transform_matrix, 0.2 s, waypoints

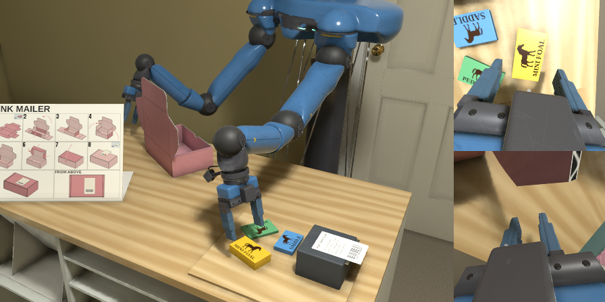R 666 -251 93, 41 15 -90, 91 -8 41, 30. L 651 568 87, -5 27 -96, 99 17 0, 82. Base. Camera 1146 1326 737, -45 -78 -44, -87 50 0
right matrix: 0.008 0.911 0.412 0.666 0.986 -0.076 0.148 -0.251 0.167 0.405 -0.899 0.093; gripper: 0.030
left matrix: -0.164 0.985 -0.051 0.651 0.947 0.171 0.272 0.568 0.277 -0.004 -0.961 0.087; gripper: 0.082
base: 0.000 0.000 0.000

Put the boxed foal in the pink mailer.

right matrix: 0.008 0.911 0.413 0.666 0.986 -0.076 0.149 -0.251 0.167 0.406 -0.899 0.093
left matrix: -0.174 0.983 -0.049 0.648 0.945 0.181 0.273 0.582 0.277 0.001 -0.961 0.049
